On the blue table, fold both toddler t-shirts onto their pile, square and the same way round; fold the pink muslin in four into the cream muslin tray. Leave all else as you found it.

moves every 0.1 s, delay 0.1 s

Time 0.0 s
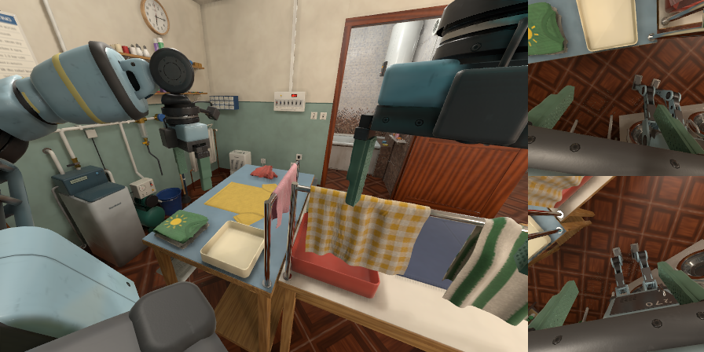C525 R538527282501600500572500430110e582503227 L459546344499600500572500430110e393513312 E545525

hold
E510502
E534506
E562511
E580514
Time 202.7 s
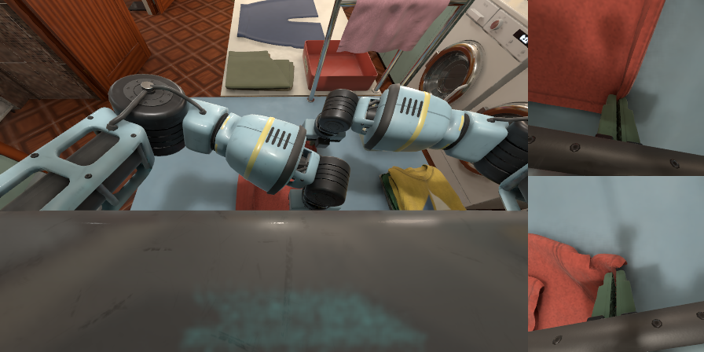C563 R545621346501594534600500497004e610558291 L529627286500600500600500501002e457552304 E500563

R500484500500493500500 L498494500
R499485500500493500500 L496494500
R499488500500495500500 L496495500
R499492500500496500500 L497496500
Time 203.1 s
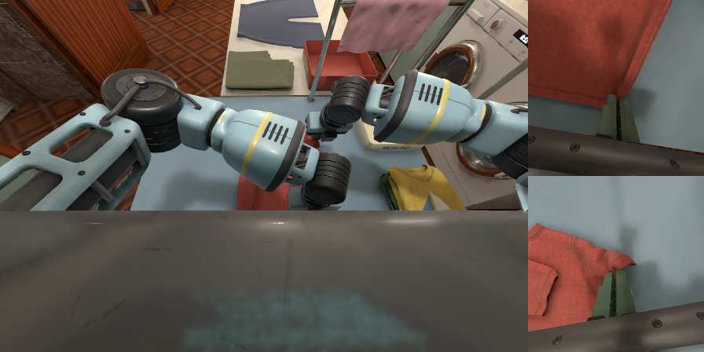C563 R544614346498594534600500507004e612554290 L528624286500600500600500501002e456550304 E500563

R499496500
hold
hold
R496497500500499498500 L499499500500500498500
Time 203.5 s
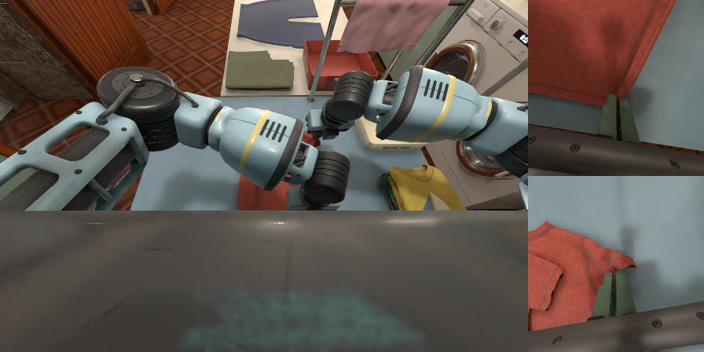C563 R544613346497594534600500509004e612554290 L527623286500600500600500501002e456550304 E500563

R492493500500498496500 L497497500500500495500e489496503
R485489501500496493500 L494495500500500492500
R479488501500495491500 L491494500499500490500
R474489501500494491500 L490494500499500489500
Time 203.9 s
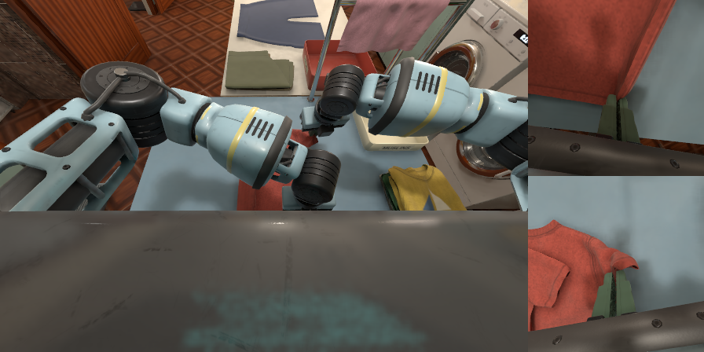C563 R538609346504594534599491514004e605551295 L525621286510599500599490501002e448549306 E500563

R472491501500494491500e467490518 L489495500500500488500
R470494500499495490500e462490518 L487496499500500488500
R467495501499496490500 L486496499500500487500
R465500501499495490500 L485499500500500487500
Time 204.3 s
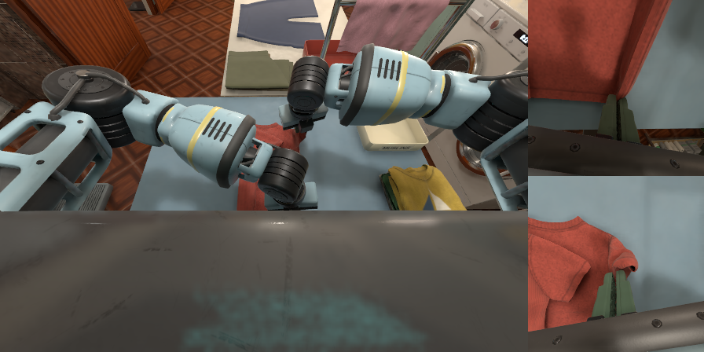C563 R525606347514593534595477521004e589548303 L520619286528596500596472501002e432551306 E500563

R465503501500495491500 L485501500500500487500
R466509500500495491500 L485503500499500487500
R467513500499495491500 L486503500500500487500
R468516500499496491500 L487505500500500487500e464512486
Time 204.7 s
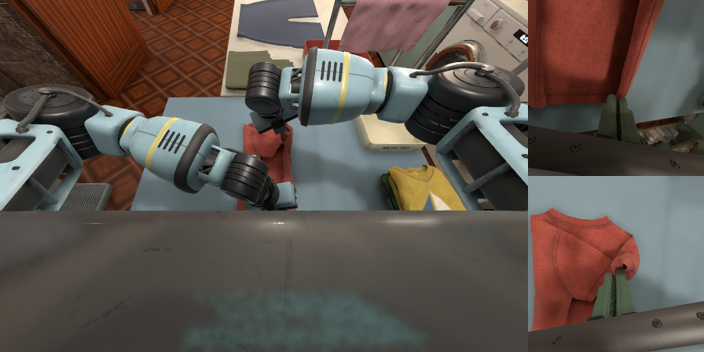C563 R510609347525591534589465529004e570549306 L514620286546589500589454501002e415557302 E500563

R471518500499497492500 L489506500500500488500
R477518499499497493500 L491506500500500489500
R482518499500497494500e469506496 L493506500500500490500
R486515500500498495500 L495505500500500491500
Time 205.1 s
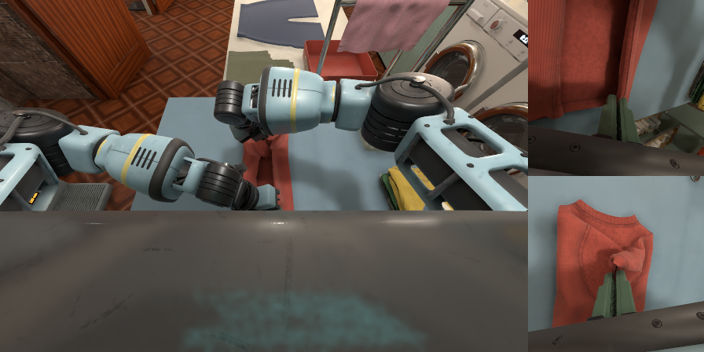C563 R500617347533588534583456533004e553553305 L509623286560580500580440501002e403562295 E500563

R489512500500499496500 L496504500500499492500
R494509500500500497500 L497504500500499494500
R497505500500500498500 L498502500500500496500
R499502500
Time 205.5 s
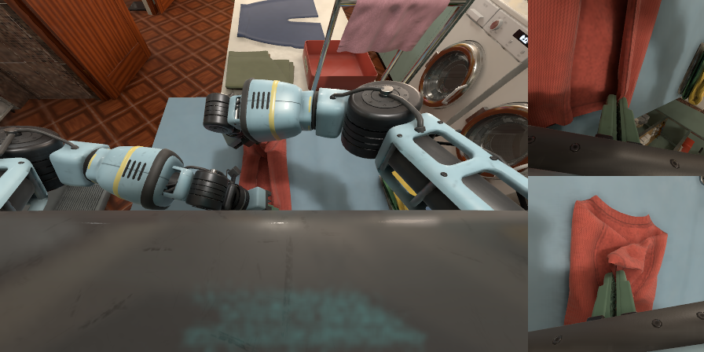C563 R497621347537586535581451533004e547555304 L508625286567574501574433501002e397566291 E500563

hold
hold
hold
R500500500500501501504 L500500500500500502510
R500501500501501502514 L500500500500500505516
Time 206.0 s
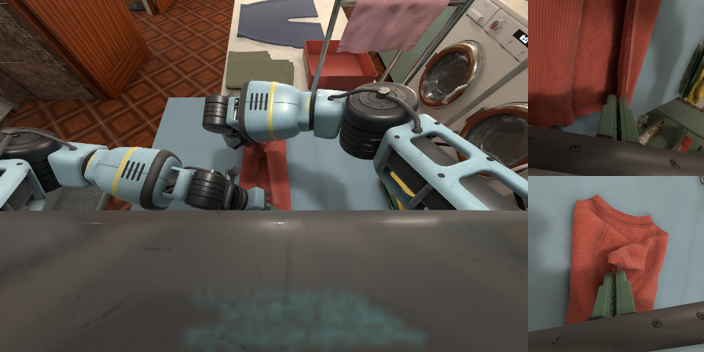C563 R497621347537586535581451533004e546555304 L508625286567574501574433501002e397566291 E500563

R499502501501501504500 L500500500500500507500
R498502501501502506504 L498500500500500510504
R496502502500503508500 L497500500500500512500
R495503502500503509500 L496501500500500513500e519484515
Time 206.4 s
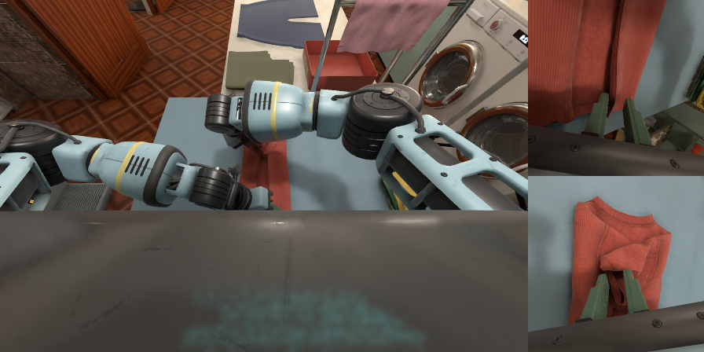C563 R496622347532588535585457531022e549556304 L507625286557582501582443501022e403562296 E500563

R493503503501503510500 L494503500500500514500
R492503504501503511500 L492503500500500516500
R490502504501503512500 L491503500500500516500
R489502503501503512500 L491503500500500515500
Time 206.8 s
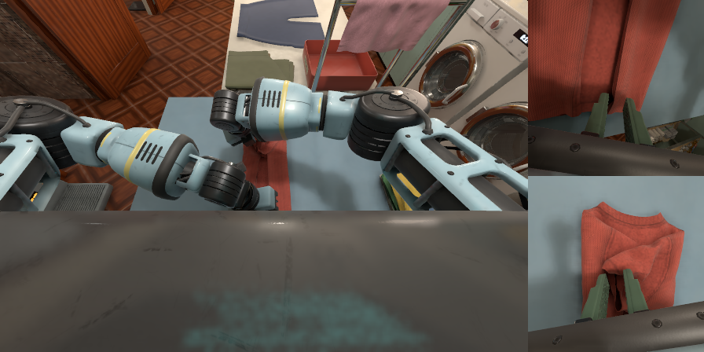C563 R493623349520592534592470526022e553558304 L505625285538592501592462501022e412555301 E500563

R489502503500502510500 L491502500500500514500
R489501502500502508500 L491501500500500513500
R489500502500502507500e500500500 L491501500500500513500
R489499502500501508500 L491501500500500512500
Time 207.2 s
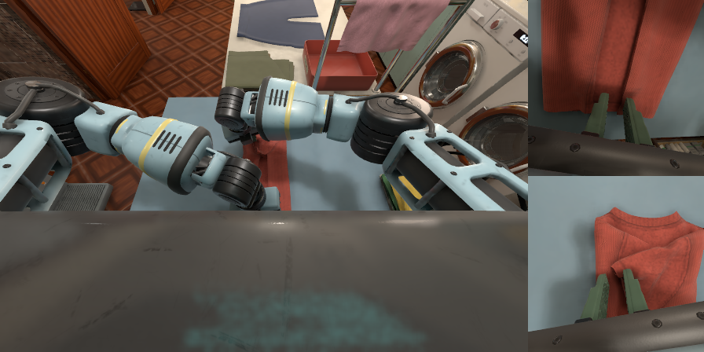C563 R488623350508594534596483523022e554559304 L501626285519598501598481502022e420551304 E500563

R492499502500501507500 L491501500500501511500
R495499501500500505500 L490499500500502510500e511488504
R498495500500497502500 L488494500500505507500
R501489498500494499503 L486489500500508503503
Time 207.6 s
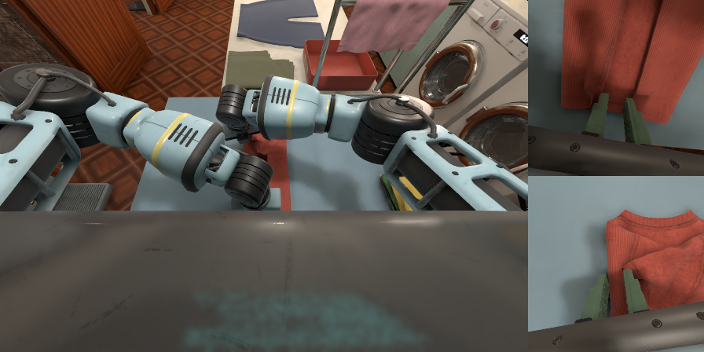C563 R485623350500594534597492522022e556560304 L496625285504600500600496499022e424547305 E500563

R503482496500494498500 L484483500500508502503
R503478495500494498500 L484477500500508502500
R504480496500495498500 L487479500500507501500
R504484497500496498500 L490485500500505501500
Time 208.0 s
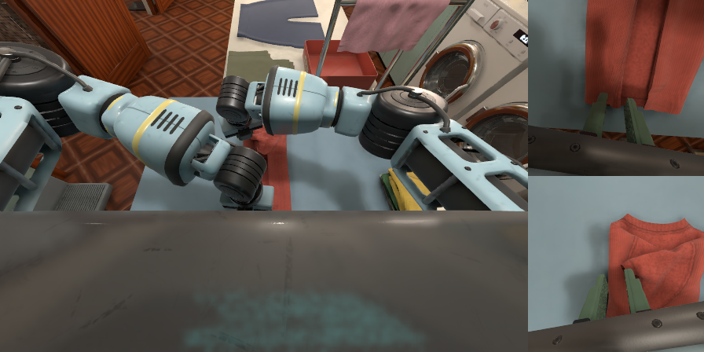C563 R486615349499594534594489531025e559555305 L490617285501600500599499487025e418540305 E500563

R502492498 L494492500
R501497499 L498497500
hold
hold
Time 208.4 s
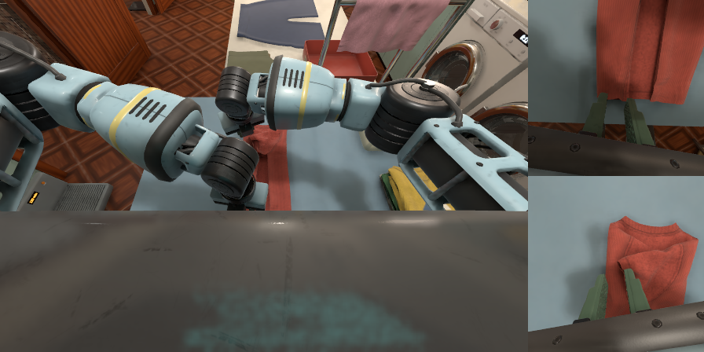C563 R487612348500594534594488533025e560554306 L488614285500600500599500484025e417538304 E500563

R506498499499497499500 L496498500501504500500
R513495496498494498500e516493501 L490497500501509500500
R521491493498491498500e523490502 L485495500502514499500
R525490489497489497500 L483494500502517499500
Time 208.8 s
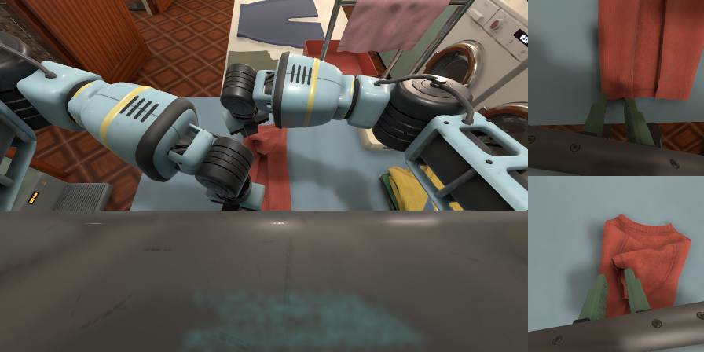C563 R491610347499594533591487539025e563553306 L485613285500600501597500476025e415537304 E500563

R527490487497487496500 L483494500502518499500
R525490486497487496503 L484494500502519499503
R524492485496487496500 L486495500502519499500e484489493
R523494484496487496500 L489496500502519499500
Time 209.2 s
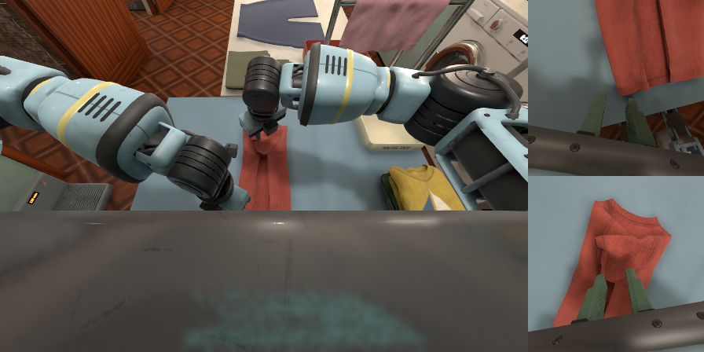C563 R503605340499596528580484558028e578549305 L478610285503600504585499447028e405533300 E500563

R521496483497487496500 L493496500502518499500
R519497482497487497500e521493495 L496496500502518499500
R519499480497486498500 L499498500502518499500
R519500478497484500500 L501498500502518499500
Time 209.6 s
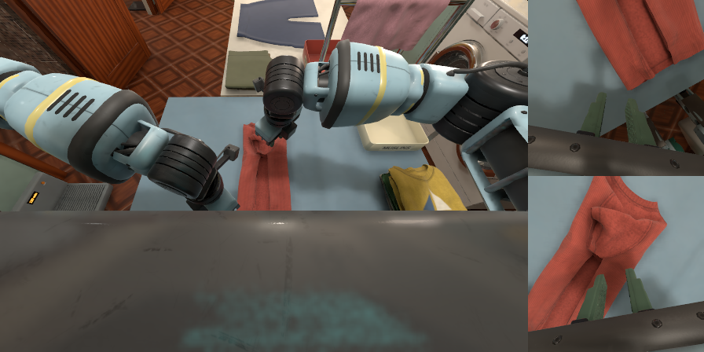C563 R512604332498597524566484573028e588547304 L476609285506600505567500426028e401531298 E500563

R519502475496483501500 L502499500501518498500
R518500474496484502500 L502498500501518498500
R516500473497484502500 L503498500501517498500
R514500472497483502503 L503498500501517498503
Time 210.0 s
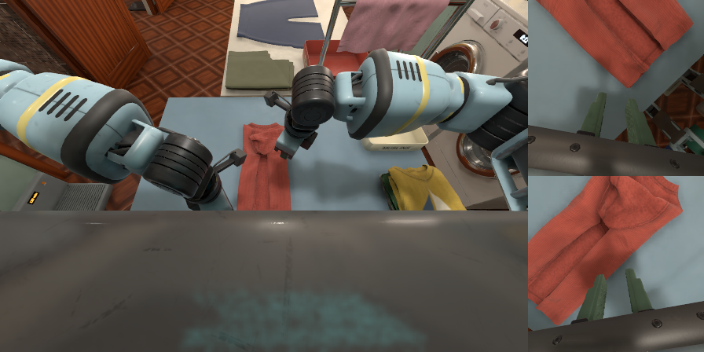C563 R519604321490598518546489588028e600548299 L476608285510599504545499411028e400530297 E500563

R511500471497483501500 L504499500501517498500
R507500471497484501500e515497492 L504500500501517498500
R503501472497487501500 L504500499501514498500
R501502473497490501500 L505501499501510499500
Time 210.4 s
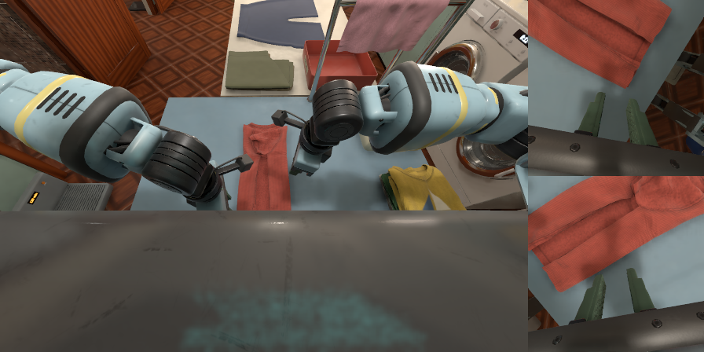C563 R522605309485598511525493597031e607547295 L478608285514599503523500403031e399530297 E500563

R499505473497491500500 L506503499500508499500
R498506473498491500500 L507504499500507499500
R495509472498492500500 L508505499500506499500
R493511472497492500500 L509505498500506499500
